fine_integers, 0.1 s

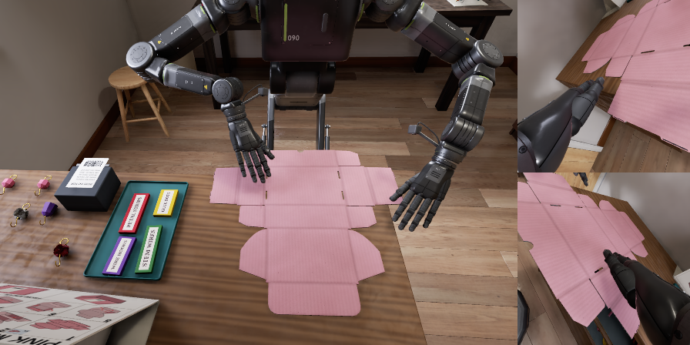R 363 -161 805, -3 0 -100, 88 48 -3, 29, tips 55 104 74, 27 144 97, 5 153 103, -17 145 97, -39 120 89. L 501 288 776, 7 -7 -100, -80 60 -9, 28, tips 55 -104 74, 26 -144 97, 4 -150 106, -17 -145 97, -40 -121 88. Base. Camera 1008 -70 1454, -67 -8 -74, -7 100 -4
36335,-16114,80480,-15910,-26747,256,2933,5542,10386,7445,2717,14379,9696,452,15258,10281,-1742,14486,9742,-3902,12025,8866,50113,28842,77604,-13860,27830,-1379,2820,5550,-10361,7413,2647,-14389,9661,422,-14973,10606,-1736,-14491,9744,-3957,-12052,8830,0,0,0

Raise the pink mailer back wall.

33632,-13483,80288,-13816,-28315,-717,2926,5546,10388,7437,2649,14315,9710,453,15297,10177,-1728,14502,9705,-3932,12234,8540,53891,28173,76002,-11169,28473,-3174,2967,5551,-10364,7405,2646,-14386,9664,419,-15309,10237,-1734,-14479,9757,-3931,-12235,8540,2,-14,1
